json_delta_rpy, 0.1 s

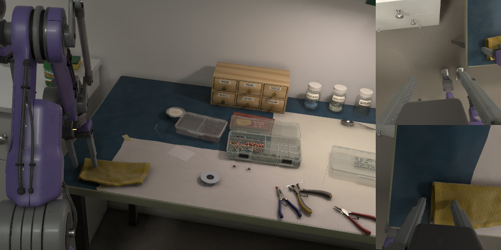R 440 -59 26, 2 -12 -99, 13 -98 12, 46. L 427 151 230, 0 0 -100, 0 -100 0, 80. Camera -555 -506 838, 84 13 -53, 18 -98 5

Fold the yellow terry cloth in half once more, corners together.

{"right": {"position": {"x": 0.2, "y": 0.0, "z": -2.3}}}
